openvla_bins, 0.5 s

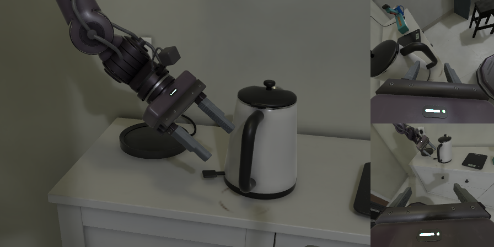R 141 88 266, -21 11 97, 98 2 21, 110. L 52 28 720, 75 66 -4, -60 64 -48, 62. Camera 447, 1 -92 -40

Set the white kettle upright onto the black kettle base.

128 128 128 128 128 128 255 158 155 126 128 128 128 127
